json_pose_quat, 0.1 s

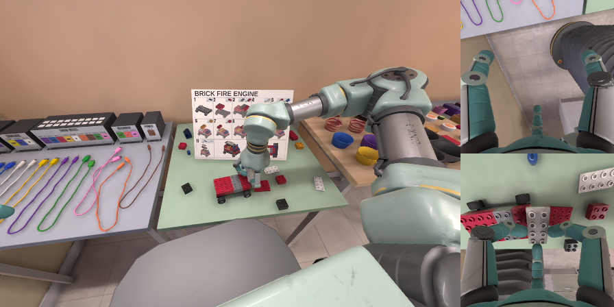R 392 -200 72, 0 0 -100, -65 -76 0, 32, tips 0 -25 132, 22 14 133, -19 11 132. L 299 367 290, 0 0 -100, 17 -98 0, 142, tips 0 82 147, 71 -41 147, -71 -41 147. Base. Head -18 45. Camera 102 -24 526, 67 -22 -71, -31 -95 0
{"right": {"position": [0.392, -0.200, 0.072], "rotation": [0.001, 0.937, -0.348, 0.003], "gripper": 0.032, "thumb": [0.000, -0.025, 0.132], "index": [0.022, 0.014, 0.133], "middle": [-0.019, 0.011, 0.132]}, "left": {"position": [0.299, 0.367, 0.290], "rotation": [0.000, 0.996, 0.088, 0.000], "gripper": 0.142, "thumb": [0.000, 0.082, 0.147], "index": [0.071, -0.041, 0.147], "middle": [-0.071, -0.041, 0.147]}, "base": [0.000, 0.000, 0.000], "head": [-0.313, 0.784]}

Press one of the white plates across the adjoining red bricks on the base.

{"right": {"position": [0.394, -0.121, 0.072], "rotation": [-0.002, 0.950, -0.311, -0.002], "gripper": 0.029, "thumb": [0.000, -0.024, 0.131], "index": [0.020, 0.010, 0.132]}, "left": {"position": [0.299, 0.368, 0.290], "rotation": [0.001, 0.996, 0.088, 0.000]}}
